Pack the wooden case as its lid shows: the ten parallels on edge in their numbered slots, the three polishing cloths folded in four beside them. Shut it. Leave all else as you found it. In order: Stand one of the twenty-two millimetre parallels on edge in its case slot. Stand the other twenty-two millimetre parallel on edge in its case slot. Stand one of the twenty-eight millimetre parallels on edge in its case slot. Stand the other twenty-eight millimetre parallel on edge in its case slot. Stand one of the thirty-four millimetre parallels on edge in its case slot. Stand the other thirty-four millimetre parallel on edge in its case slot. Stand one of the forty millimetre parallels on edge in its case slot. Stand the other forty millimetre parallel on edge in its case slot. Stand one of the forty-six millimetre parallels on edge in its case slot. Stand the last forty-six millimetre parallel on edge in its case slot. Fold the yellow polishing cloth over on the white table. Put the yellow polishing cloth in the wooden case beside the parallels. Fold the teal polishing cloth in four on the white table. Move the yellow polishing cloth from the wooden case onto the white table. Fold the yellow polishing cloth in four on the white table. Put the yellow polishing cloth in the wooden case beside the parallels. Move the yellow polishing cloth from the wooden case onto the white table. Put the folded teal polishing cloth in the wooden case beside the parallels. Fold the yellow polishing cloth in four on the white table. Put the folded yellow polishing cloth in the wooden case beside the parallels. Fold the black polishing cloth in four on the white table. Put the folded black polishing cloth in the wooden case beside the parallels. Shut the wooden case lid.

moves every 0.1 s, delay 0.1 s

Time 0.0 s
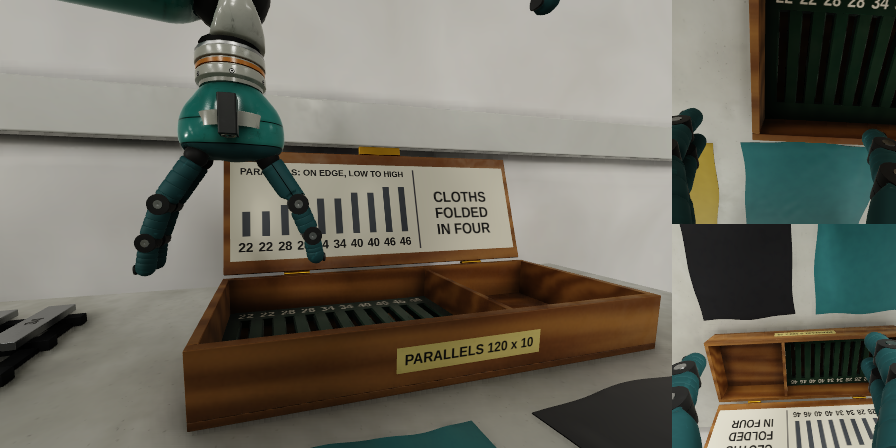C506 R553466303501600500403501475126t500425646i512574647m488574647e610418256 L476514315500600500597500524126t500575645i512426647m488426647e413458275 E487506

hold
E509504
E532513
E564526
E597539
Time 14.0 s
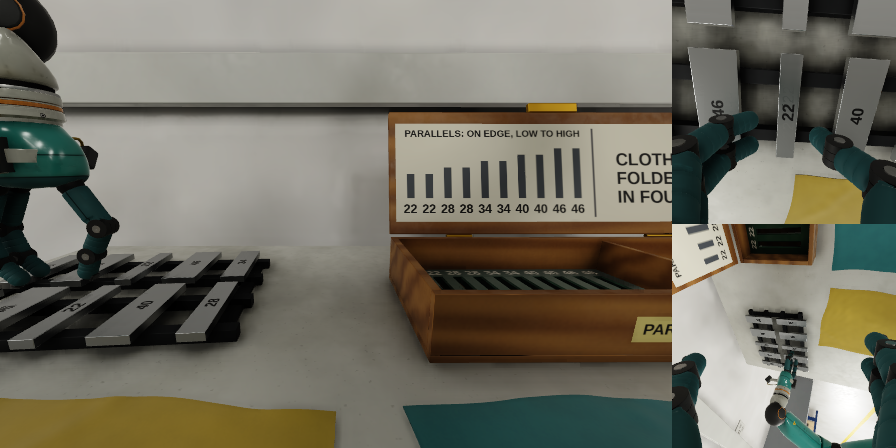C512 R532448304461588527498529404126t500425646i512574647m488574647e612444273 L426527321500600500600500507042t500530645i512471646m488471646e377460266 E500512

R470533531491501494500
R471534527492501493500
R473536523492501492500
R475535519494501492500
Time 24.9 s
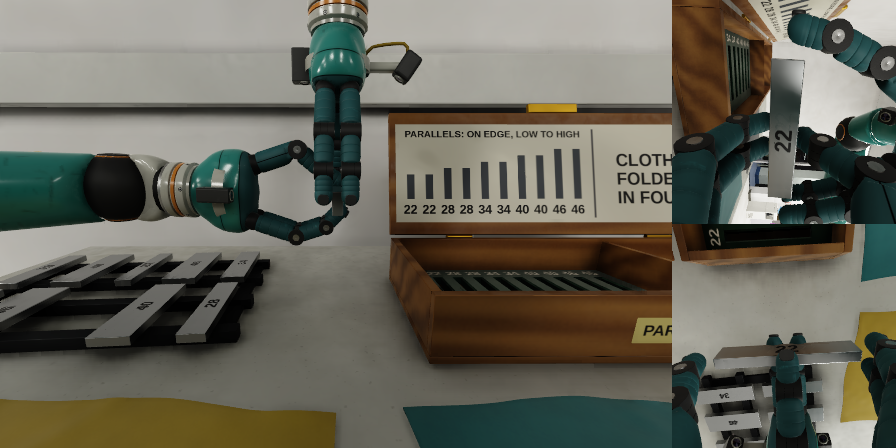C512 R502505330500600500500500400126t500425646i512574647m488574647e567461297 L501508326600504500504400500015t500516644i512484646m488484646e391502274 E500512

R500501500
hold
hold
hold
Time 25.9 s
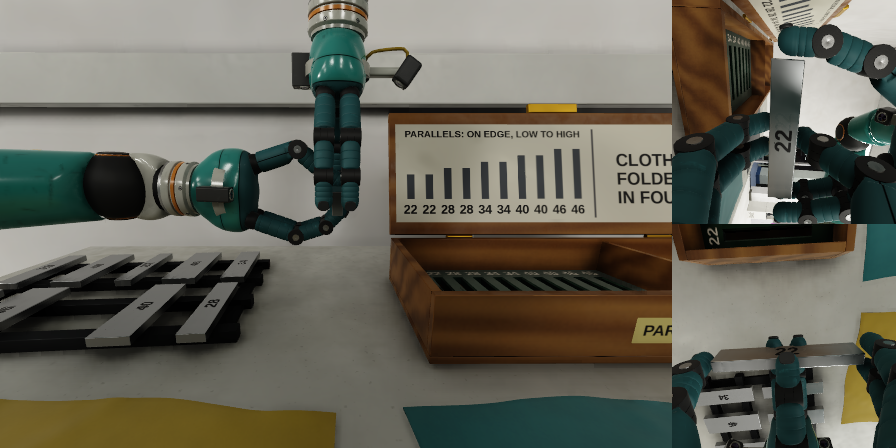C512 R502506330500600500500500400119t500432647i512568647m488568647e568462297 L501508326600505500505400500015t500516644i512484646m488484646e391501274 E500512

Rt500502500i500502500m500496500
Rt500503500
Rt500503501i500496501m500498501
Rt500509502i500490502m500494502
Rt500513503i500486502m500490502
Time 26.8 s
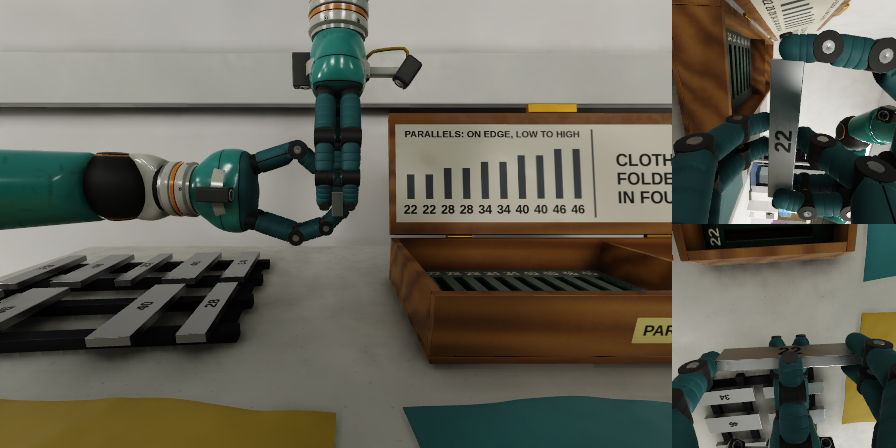C512 R503506330500600500500500400101t500439647i512558648m488557648e568461297 L501508326600505499505400500015t500516644i512484646m488484646e391502274 E500512

Rt500510500i500495500m500496500
Rt500506500i500499499m500499499
Rt500504501i500501500m500502500
Rt500496501i500508500m500509500 Lt500472486i500526487m500526487
Rt500491500i500516499m500517499
Rt500488499i500517498m500514499
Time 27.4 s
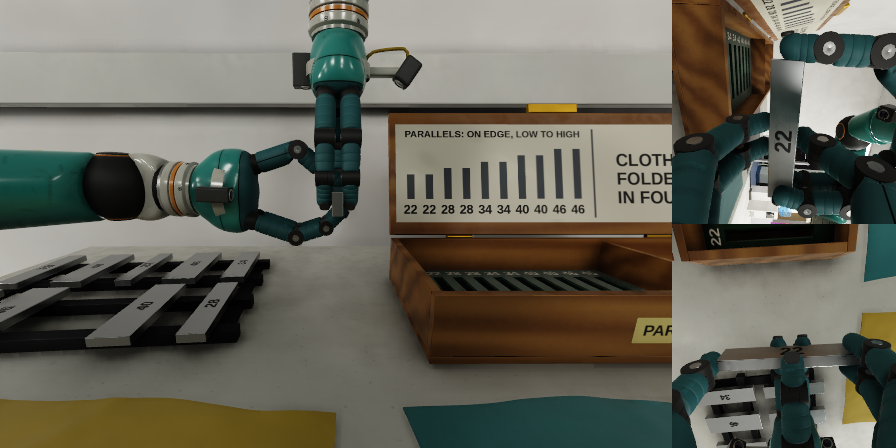C512 R503506330500600500500500400100t500439647i512557648m488556648e568461297 L501508326600505499505400500015t500516644i512484646m488484646e390502273 E500512

Rt500490499i500516497m500516497
Rt500493499i500512497m500513497
Ri500504499m500506498
Ri500499500m500499500
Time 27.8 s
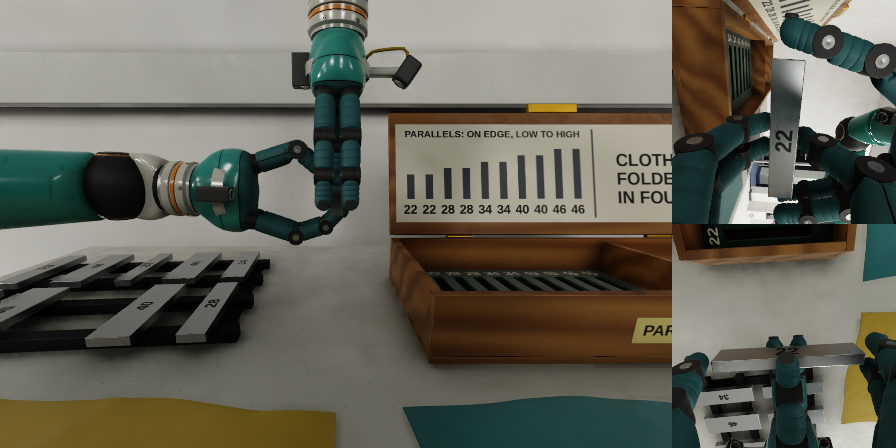C512 R502506330500600500500500400126t500426646i512576646m488575646e568461297 L501508326600505500505400500016t500516644i512484646m488484646e391501274 E500512

Ri500497501
hold
hold
R500499500500499500500
R501499499500498500500
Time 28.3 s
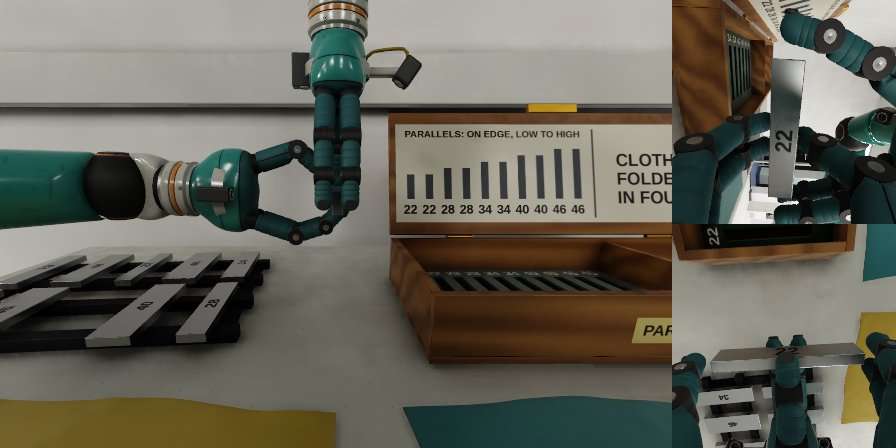C512 R502506330500600500500500400126t500425646i512574646m488574646e568462297 L501508326600505500505400500016t500516644i512484646m488484646e391501274 E500512

R503499499500496500500
R504499499500494500500
R503499499500495500500
R502500499500497500500
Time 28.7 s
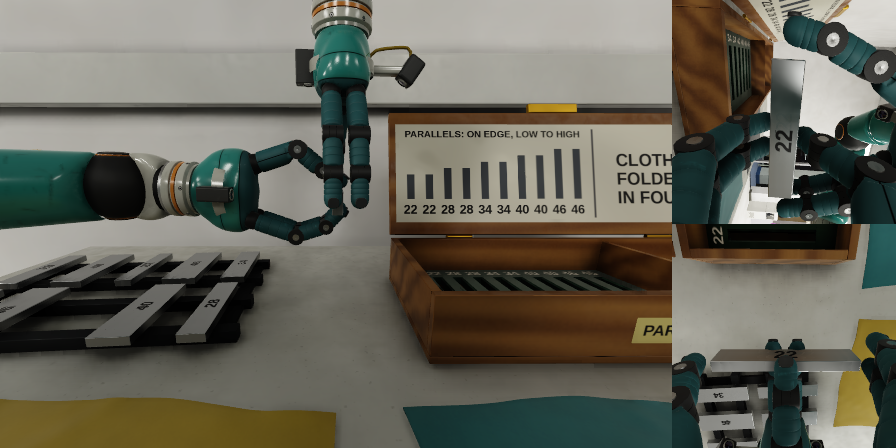C512 R504505329500600500507500400126t500425646i512574646m488574646e569461296 L501508326600505500505400500016t500516644i512484646m488484646e391501274 E500512

hold
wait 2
Rt500509500i500494500m500495500
Rt500510500
Rt500506500i500495500m500495500
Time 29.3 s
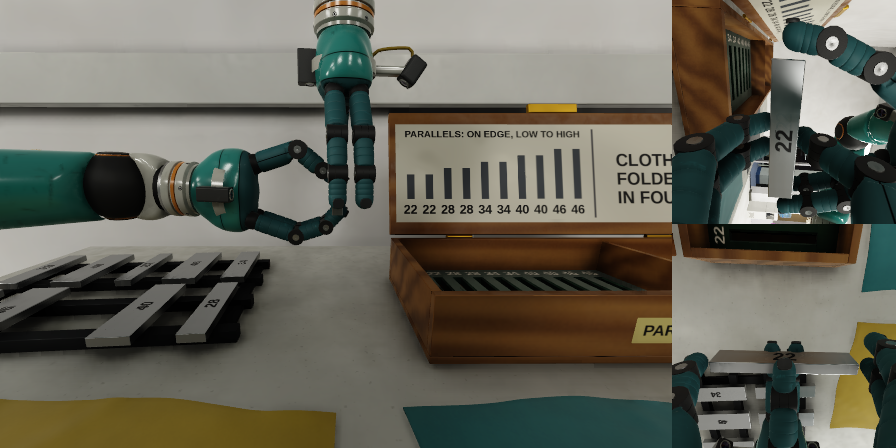C512 R504506329500600500508500400125t500429646i512571647m488571647e569462296 L501508326600505500505400500016t500516644i512484646m488484646e391501274 E500512

Rt500502499i500495500m500495500
Rt500497500i500499500m500499500
Rt500507502i500494502m500494502
Rt500517504i500488503m500487503
Rt500524504i500482504m500481504
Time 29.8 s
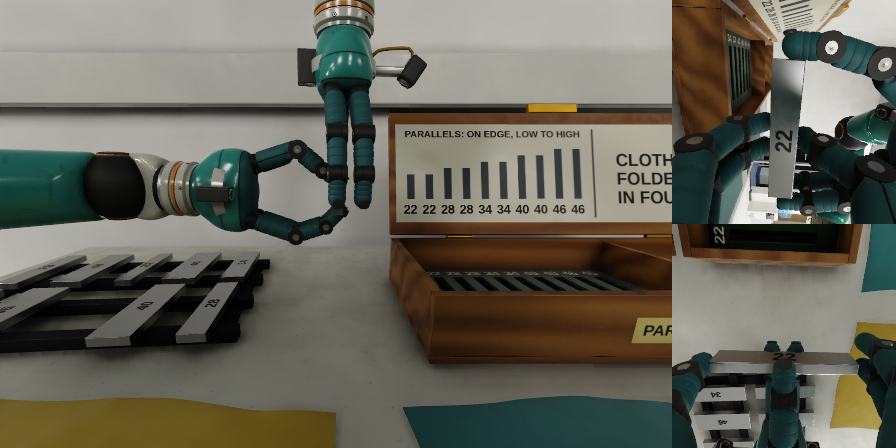C512 R504506329500600500508500400115t500433646i512565648m488567647e569462296 L501508326600505500505400500016t500516644i512484646m488484646e391501274 E500512

hold
Rt500522502i500489501m500478503
Ri500494499m500477503
R500500499m500476503
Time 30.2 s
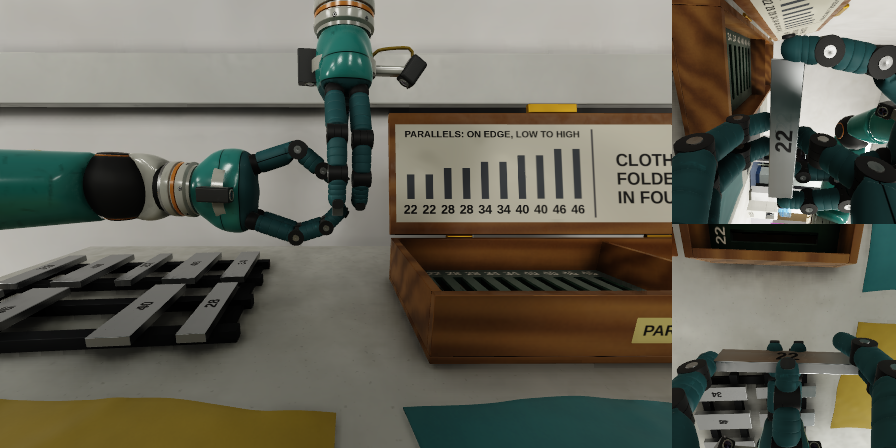C512 R504505329500600500508500400104t500437647i512548651m488568647e569462296 L501508326600505499505400500015t500516644i512484646m488484646e391502274 E500512

Rt500517501i500501499m500480503
Rt500509501i500508499m500486503 Lt500485494i500513495m500513495
Rt500504500i500512499m500489502 Lt500499500i500501500m500501500
Rt500502501i500512499m500491502 Lt500501500i500499500m500499500
Rt500501500i500510498m500493501 Lt500503500i500498500m500498500
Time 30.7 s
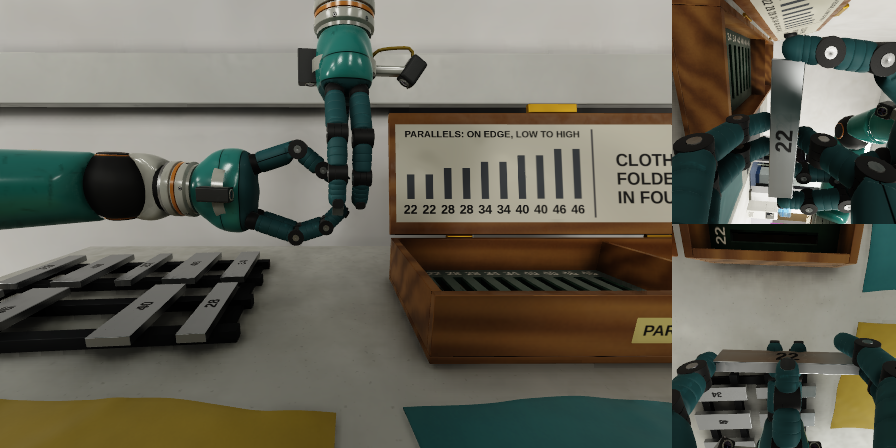C512 R504506329500600500508500400107t500436646i512552649m488568647e569462296 L501508326600505499505400500017t500517645i512483646m488483646e391502274 E500512

Rt500501500i500507498m500495501 Lt500503500i500497500m500497500
Ri500505499m500496501 Lt500505500i500495500m500495500
Rt500501501m500497501 Lt500505500i500495500m500495500
Ri500503500m500498501
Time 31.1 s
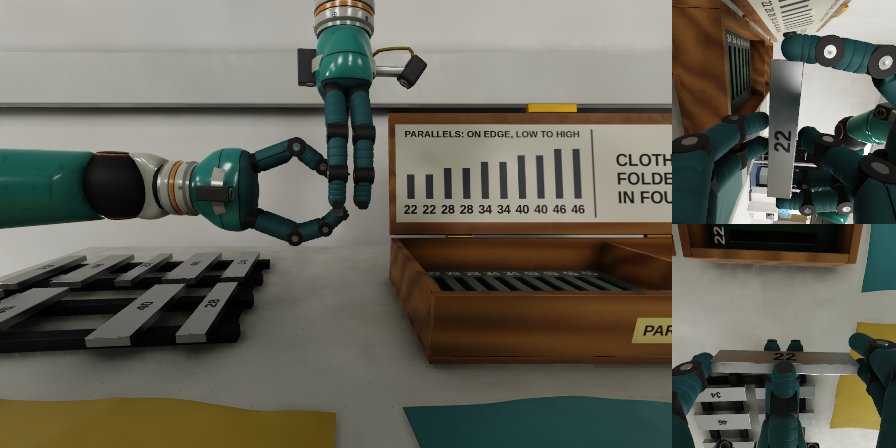C512 R504506329500600500508500400114t500433645i512562647m488566647e569462296 L501508326600505500505400500024t500521645i512480647m488479647e391501274 E500512

Rt500504501i500499500m500496501
Rt500508502i500496501m500493502
Rt500515502i500490501m500487502
Rt500521502i500485502m500483502 Lm500503499
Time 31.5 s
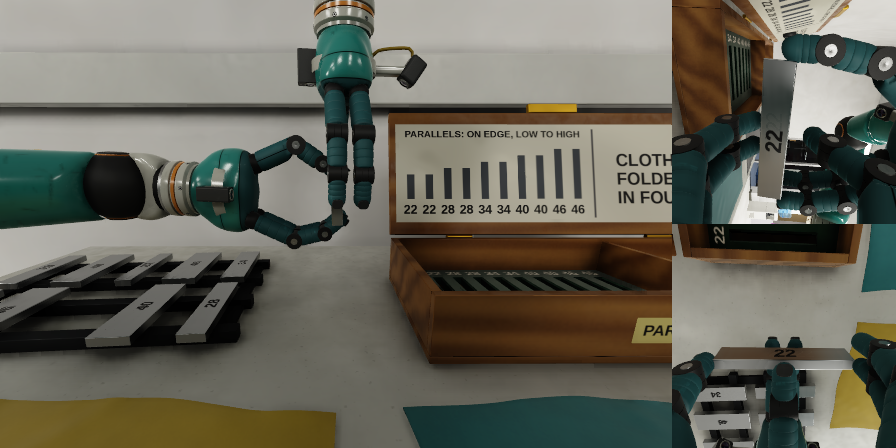C512 R504505329500600500508500400112t500435646i512562648m488565647e569462296 L501508326600505500505400500033t500525645i512475647m488474647e391501274 E500512

Li500502499
Rt500489497i500509498m500509498 Lm500504499
Rt500483497 Li500501500
L500500500m500504500
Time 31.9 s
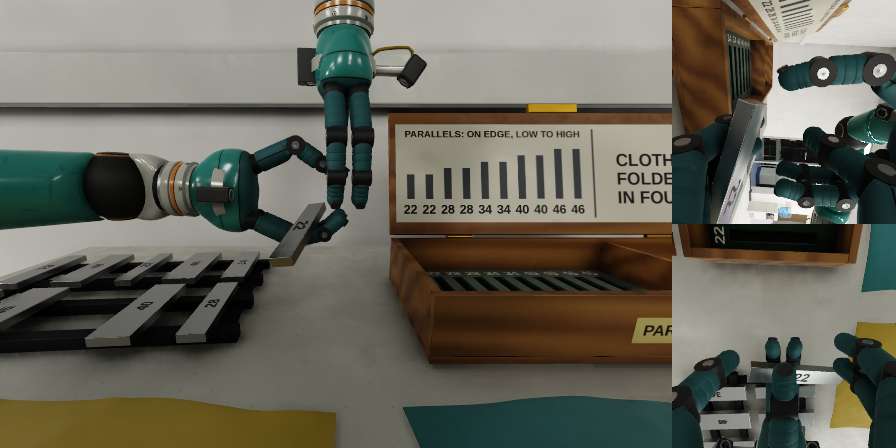C512 R504505329500600500508500400083t500451648i512551649m488551649e569462296 L501508326600504500504400500032t500525645i512476646m488475646e391502274 E500512

Lm500501500
hold
Lm500499500
hold
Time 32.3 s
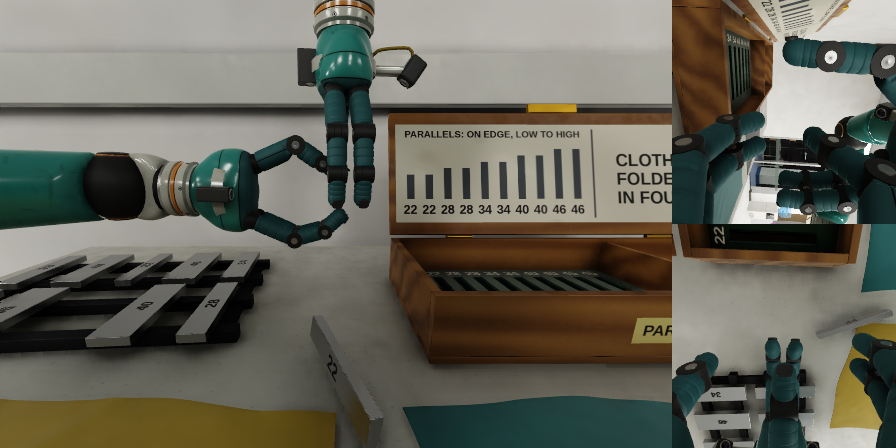C512 R504506329500600500508500400111t500436645i512564647m488564647e569462296 L501508326600504500504400500031t500525645i512476647m488477646e391502274 E500512

hold
Lm500499500
hold
hold
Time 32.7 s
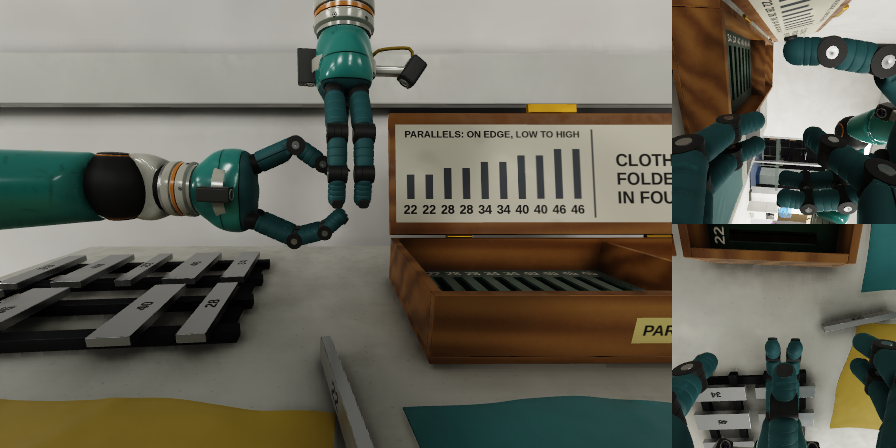C512 R504506329500600500508500400112t500435645i512564647m488564647e569462296 L501508326600505500505400500031t500525645i512476647m488477646e391502274 E500512

hold
hold
L499500500
hold
L499500500
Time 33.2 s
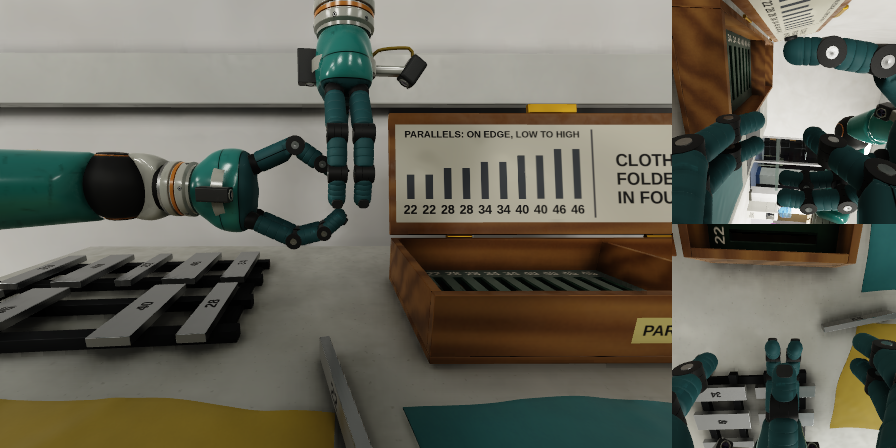C512 R504506329500600500508500400112t500435645i512564647m488564647e569462296 L501508326600505500505400500031t500525645i512476647m488476646e391501274 E500512

L500500500
L499500500
L497500500
Rt500499500 L490500501500500501500
L481499501500500502500
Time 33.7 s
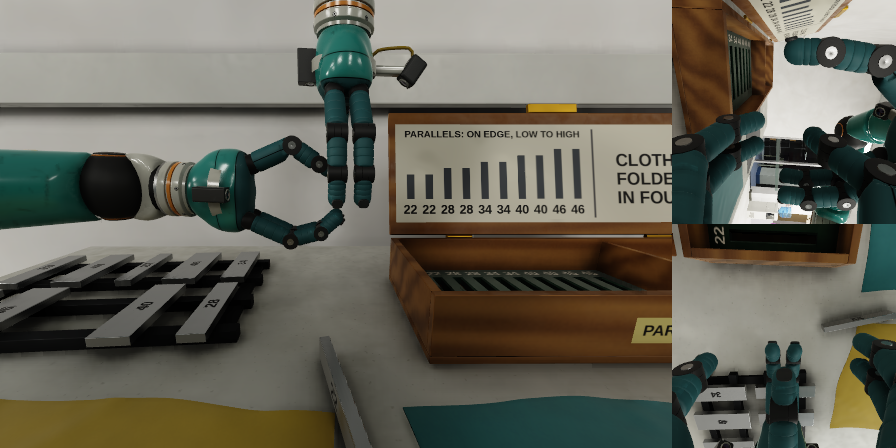C512 R504506329500600500508500400112t500435645i512564647m488564647e569462296 L499508326600505500505400500031t500525645i512476647m488476646e390501273 E500512

Rt500498500i500502500m500502500 L472499502500500503500
Rt500499500i500501500m500501500 L466499502500500504500
Rt500497500i500504500m500503500 L466500504500500506500
Rt500499500i500501500m500501500 L469501505500500508500
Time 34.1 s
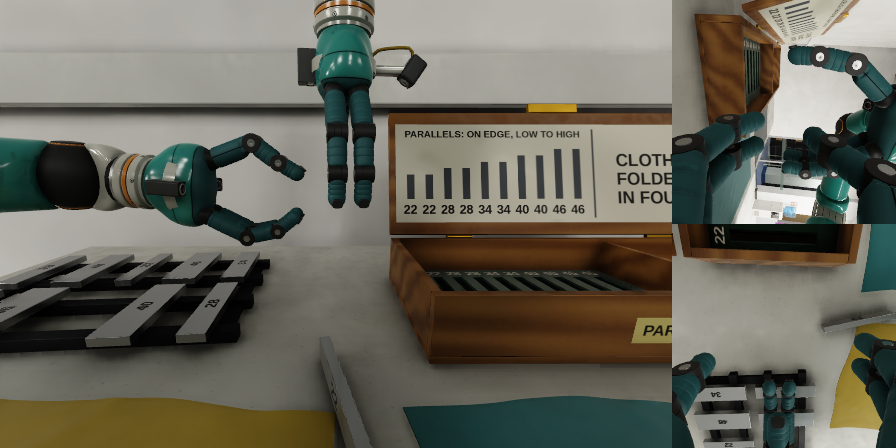C512 R504505329500600500508500400115t500433645i512565647m488565647e569462296 L487508328599510500510401500031t500525645i512476647m488476646e384498269 E500512

Rt500496500i500504500m500504500 L473502507500500511500
Rt500499500i500500501m500501500 L478503509499500514500
Rt500496500i500504500m500504500 L480503510499499516500
Rt500499500i500501500m500501500 L480503511499499517500
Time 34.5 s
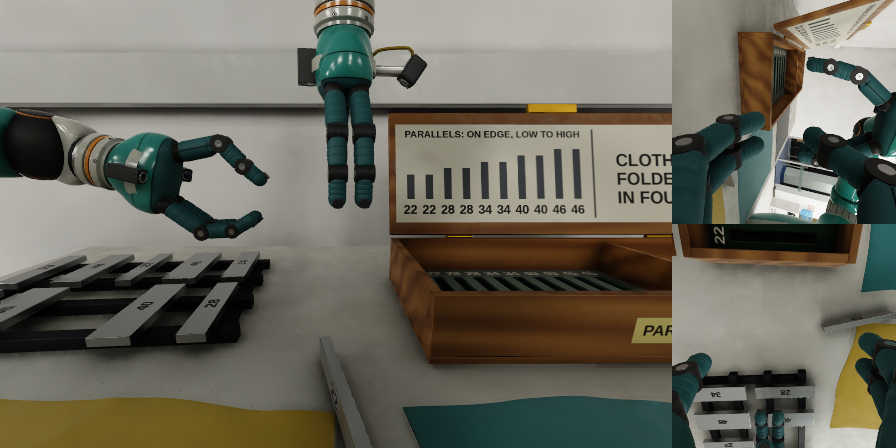C512 R504505329500600500508500400121t500430645i512568647m488569647e569462296 L476509331596528500528404501031t500525645i512476647m488476646e380489268 E500512

R500500499t500496500i500504500m500504500 L480503511499499517500
R500501498t500498500i500501500m500501500 L480503510499500517500
R500503495500499500500t500497500i500504500m500503500 L480504510499500517500e503476506
R501506491500498500500i500502500 L480504510499499517500
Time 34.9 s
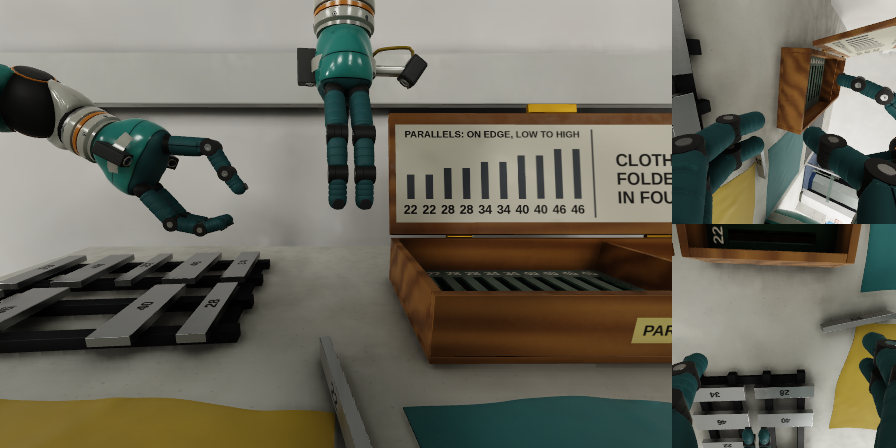C512 R504506328500600500509500400126t500426645i512572647m488572646e569462296 L466512336586552500552414502031t500525645i512476647m488476646e380478270 E500512

R501508486500497500500 L481503510499499517500
R501510482500495500500 L481503511500499517500
R501512479500495500500 L481504511500499517500
R501514477500495500500 L481505510499499517500
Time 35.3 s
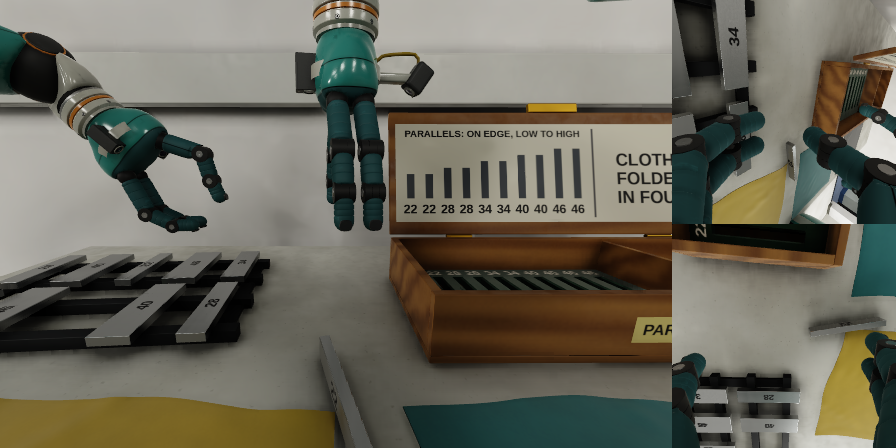C512 R504510322500600500514500401126t500425645i512574647m488574646e572464296 L457514341570572502572430503031t500525645i512476647m488476646e382470273 E500512

R501513477500494500500 L482504510499500517500
R501513476500494500500 L481504510499500517500
R501514477499495500500 L481504510499499517500
R502514477499495500500 L481505510499499517500
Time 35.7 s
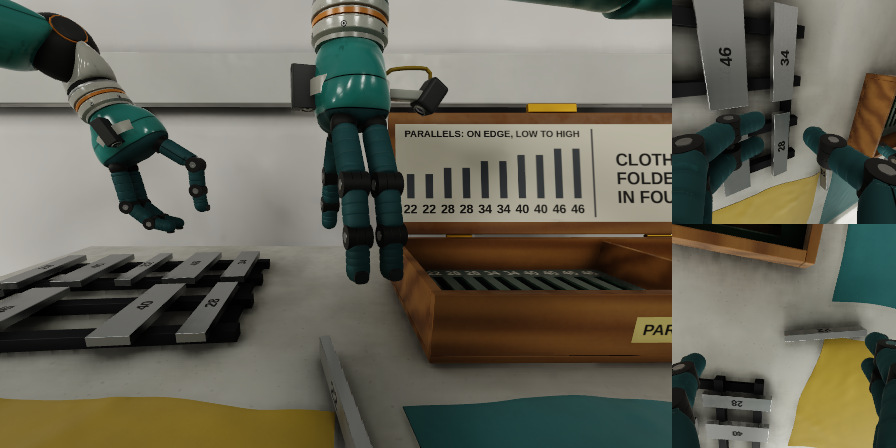C512 R504516311500600501523501403126t500425645i512574647m488574646e576468296 L448516345549587501587451505031t500525645i512476647m488476646e387464277 E500512

R502514477500495500500 L482505510499499517500
R501514478500495500500 L482505510499499517500
R500514481500496500500e503505499 L481504510499499517500
R500514485500496500500 L481505511500499517500
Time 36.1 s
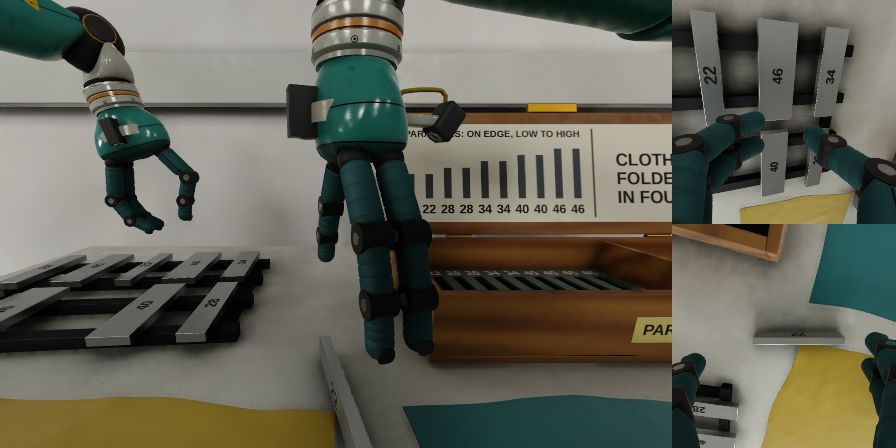C512 R505522302500600500530500405126t500425645i512574647m488574646e578472295 L439519350526597500596474506031t500525645i512476647m488476646e392461282 E500512

R500514491 L482506510500500515500
R500516494499499500500 L483508508499500514500t500501500i500499500
R500514497 L484509506500499510500
R500513499 L486513503500499506500m500499500
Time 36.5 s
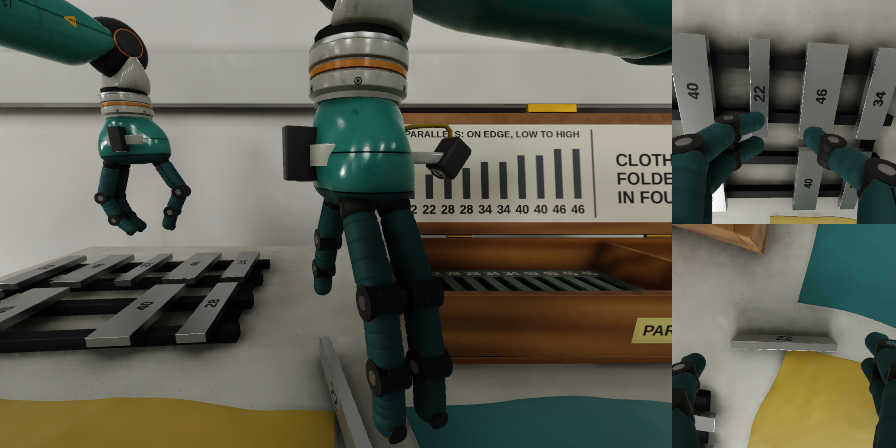C512 R505529298500600500533500406126t500425645i512574647m488574646e579475295 L431522354504600500600496507032t500525645i512476647m488476646e399459286 E500512

R500511500 L487515501500500503500i500499500
R500508501 L490514501
R500505500 L493509501
R500503500 L497506500
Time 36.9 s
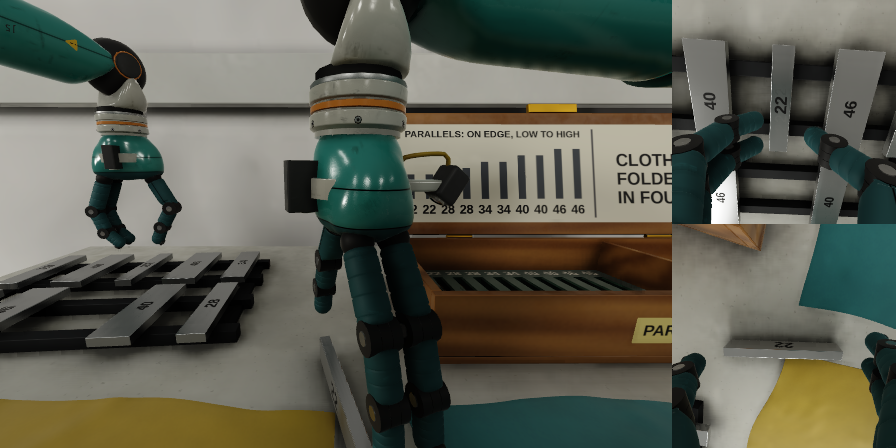C512 R505533298500600500533500406126t500425645i512574647m488574646e579478295 L426527355500600500600500507033t500525645i512475647m488475646e399461286 E500512

hold
hold
L499500500
R500501500
R499503500 L500500500
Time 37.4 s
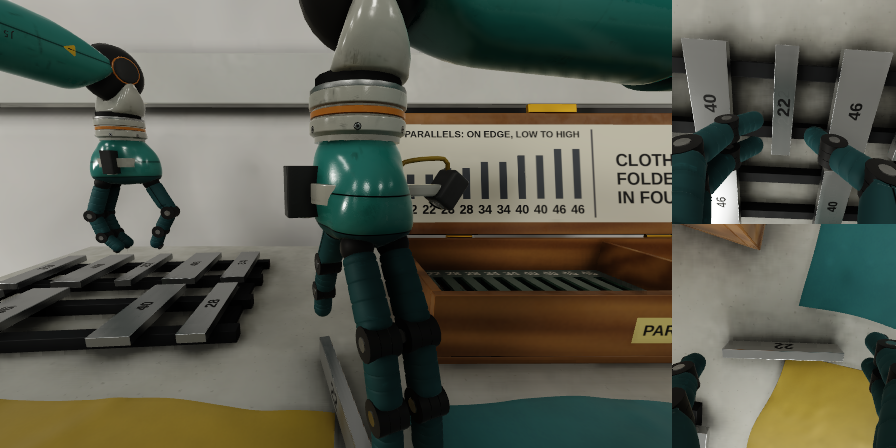C512 R505533298500600500533500406126t500425645i512574647m488574646e579478295 L425528355500600500600500507033t500525645i512475647m488475646e398462286 E500512

R498506500
R498508500
R499510500
R499511500
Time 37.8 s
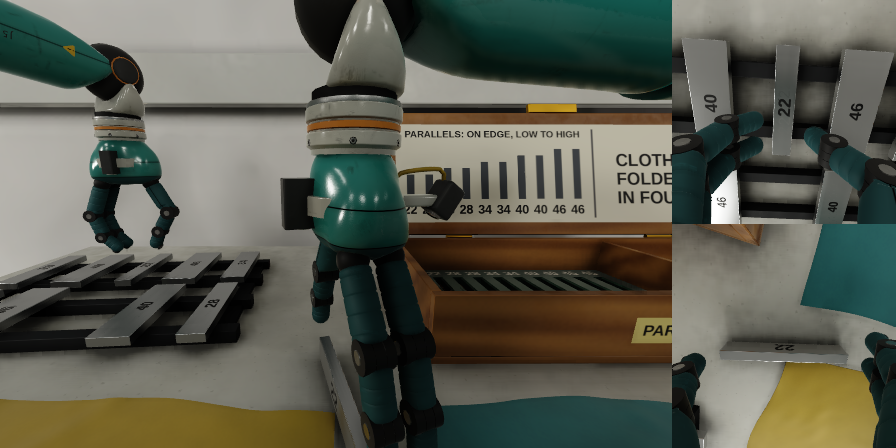C512 R504536298500600500533500406126t500425645i512574647m488574646e578480295 L425529355500600500600500507033t500525645i512475647m488475646e398462286 E500512

R499510500
R500509500
R500507500
R500504500
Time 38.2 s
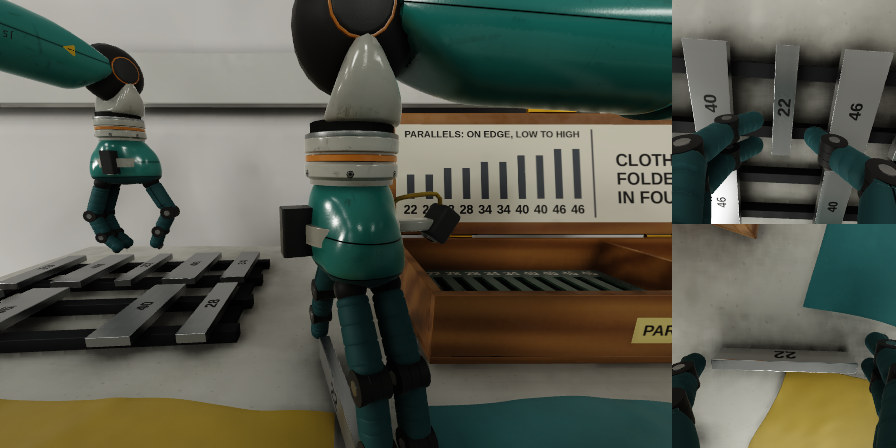C512 R504540298500600500533500406126t500425645i512574647m488574646e578482294 L425528355500600500600500507033t500525645i512475647m488475646e398462286 E500512

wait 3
Rt500506500i500495500m500495500
hold
Rt500506500i500495500m500495500
Rt500504500i500496500m500495500
Rt500501501i500499500m500499500
Rt500504502i500497501m500496501
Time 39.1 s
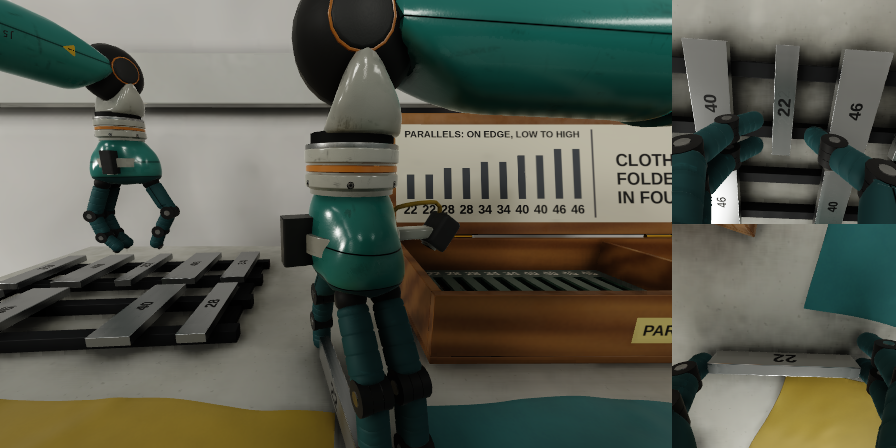C512 R504541298500600500533500406118t500432645i512567647m488567647e578483294 L425529355500600500600500507033t500525645i512475647m488475646e398462286 E500512

Rt500508503i500495502m500494502
Rt500509502i500494502m500493502
Ri500495501m500493502
Rm500491502
Ri500498500
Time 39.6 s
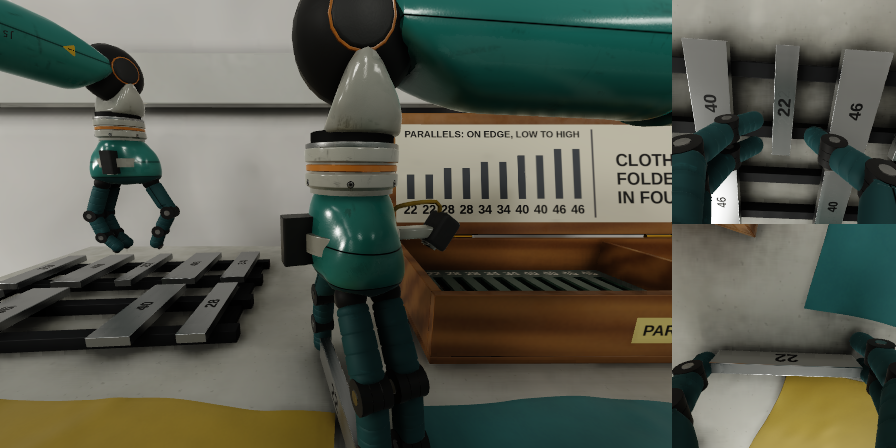C512 R504541298500600500533500406112t500435647i512561649m488568647e578483294 L425529355500600500600500507033t500525645i512475647m488475646e398462286 E500512

Ri500498500m500490502
Rt500507501m500489502
hold
R500499500
R500498500
R500496500m500491502
R500496500t500505501i500501500
R500496500i500501499m500492501
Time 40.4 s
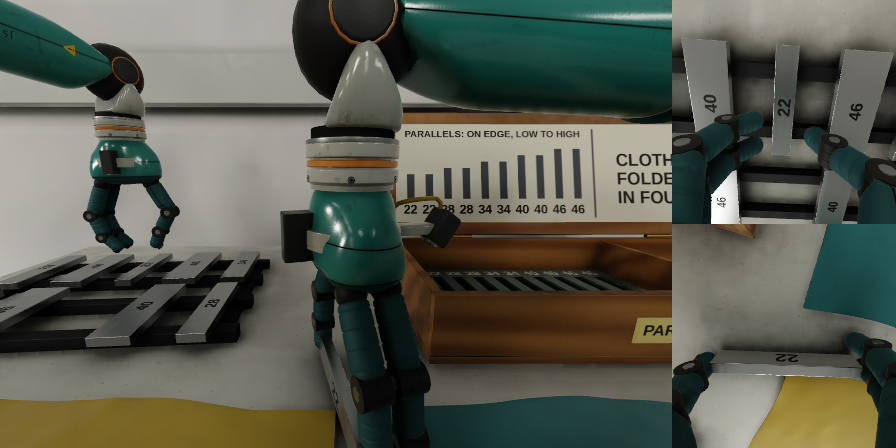C512 R504540298500600500533500406111t500435646i512559649m488567647e578482294 L425528355500600500600500507033t500525645i512475647m488475646e398462286 E500512

Rt500503500i500502499m500493501
Ri500502499
R500499500t500502500i500503499m500494501
Ri500503499m500495501
Rt500501500m500496501
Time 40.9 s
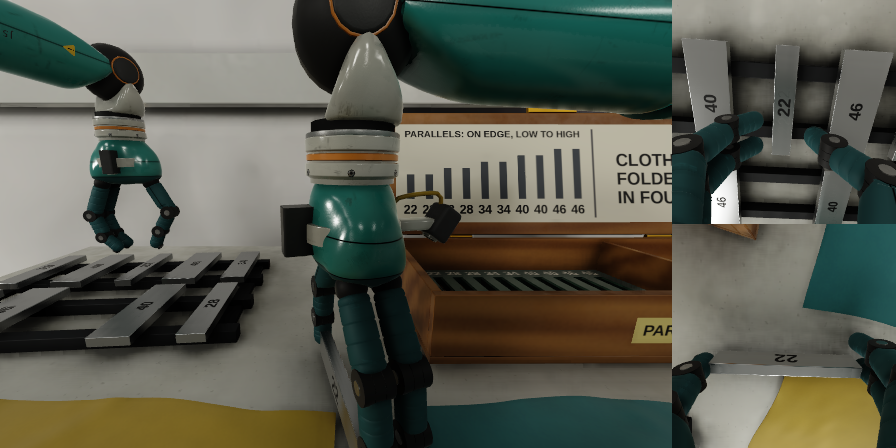C512 R504539298500600500533500406113t500434645i512561648m488567646e578482294 L425528355500600500600500507033t500525645i512475647m488475646e398462286 E500512

Ri500503499
Ri500502500m500497501
Rt500501501
Ri500501500
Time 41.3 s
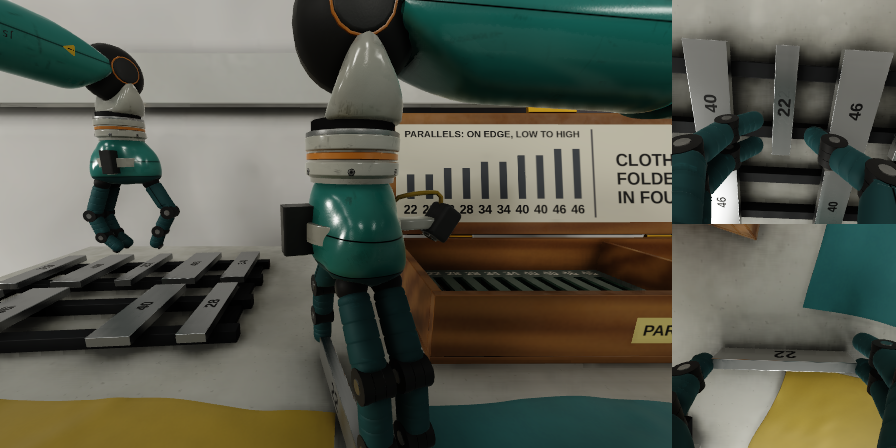C512 R504539298500600500533500406116t500433645i512564647m488567646e578482294 L425528355500600500600500507033t500525645i512475647m488475646e398462286 E500512

hold
Rt500505501i500498500m500495501
Rt500509502i500495501m500492502
Rt500510502i500494501m500491502
hold
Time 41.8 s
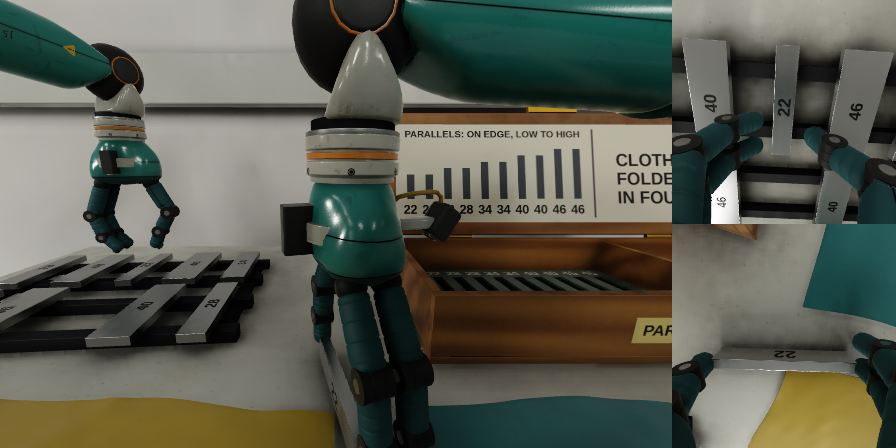C512 R504539298500600500533500406114t500433646i512563647m488566646e578482294 L425529355500600500600500507033t500525645i512475647m488475646e398462286 E500512

Rt500507501i500498501m500492502
Rt500505501i500501500m500493502
Rt500503500i500503499m500494501
Rt500501500i500503499m500494501
Ri500503499m500495501
Rt500501500
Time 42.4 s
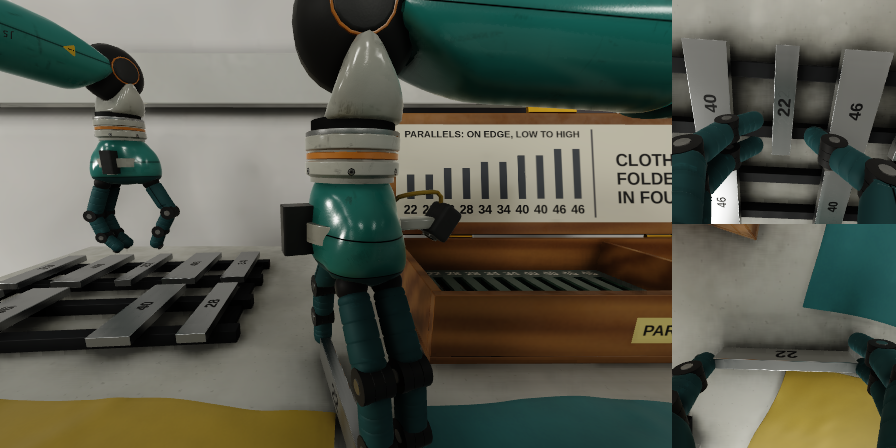C512 R504539298500600500533500406113t500434645i512562647m488567646e578482294 L425529355500600500600500507033t500525645i512475647m488475646e398462286 E500512

R500500500t500501500i500501500m500498500
Rt500501500i500499500m500501500
Rt500499500i500500501m500502500
Rt500498500i500502500m500503500
Rt500496500i500504500m500504500
Rt500494500i500508500m500505500
Rm500503501
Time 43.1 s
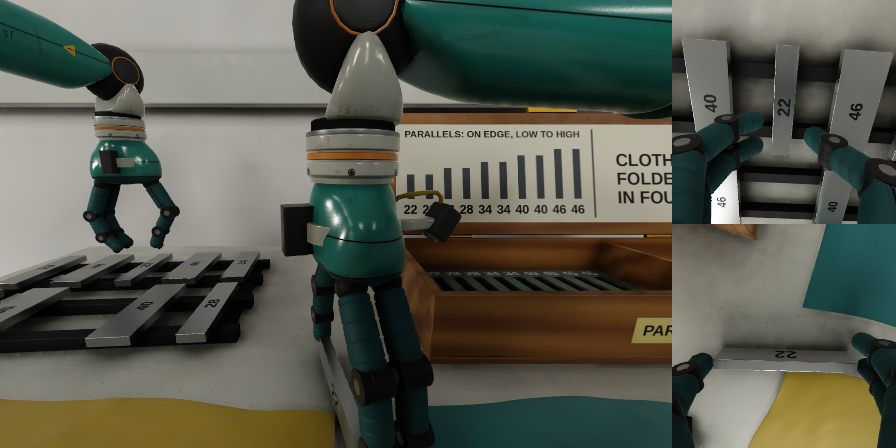C512 R504539298500600500533500406119t500431645i512564647m488570646e578482294 L425528355500600500600500507033t500525645i512475647m488475646e398462286 E500512

Ri500505500
Rm500499501
Ri500501499
Rm500499500
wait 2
R500501500
